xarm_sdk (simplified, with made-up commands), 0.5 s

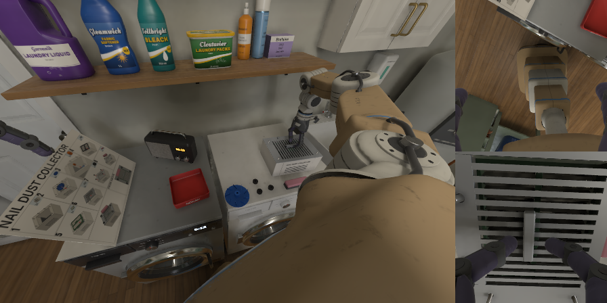R 252 -710 140, 0 0 -100, -83 56 0, 28, tips 0 -22 146, 0 22 147. L 398 95 486, 0 0 -100, 0 -100 0, 126, tips 0 75 146, 0 -74 147. Base. Head -45 44. Camera 73 -62 646, 51 -51 -70, -71 -71 0
right.set_servo_cartesian([252.5, -710.3, 140.0, 180.0, 0.1, -124.2])
right.set_gripper_position(186)
right.move_thumb(0.0, -22.2, 146.3)
right.move_index(0.0, 21.9, 146.6)
left.set_servo_cartesian([398.3, 95.3, 485.7, -179.9, 0.1, 0.0])
left.set_gripper_position(850)
left.move_thumb(0.0, 74.6, 146.0)
left.move_index(0.0, -74.1, 146.5)
base.move(0.0, 0.0, 0.0)
head.move(-44.9, 44.0)

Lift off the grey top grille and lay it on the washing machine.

right.set_servo_cartesian([252.9, -709.7, 125.2, 180.1, 0.1, -124.2])
right.set_gripper_position(177)
right.move_thumb(0.0, -19.4, 146.3)
right.move_index(0.0, 19.5, 146.6)
left.set_servo_cartesian([398.5, 95.0, 485.7, -179.9, 0.1, 0.0])
base.move(0.1, 0.1, 0.0)
